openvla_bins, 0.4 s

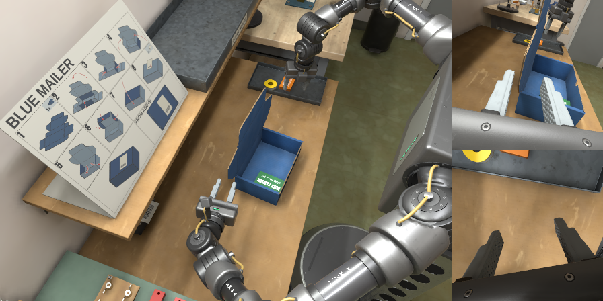R 274 -255 1361, -5 49 87, 100 -1 6, 67. L 0 104 1021, 27 -68 68, 96 22 -16, 35. Base. Camera 1073, 0 -59 -80

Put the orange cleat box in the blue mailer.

130 70 174 134 166 170 156 128 128 128 128 128 128 82 128 128 128
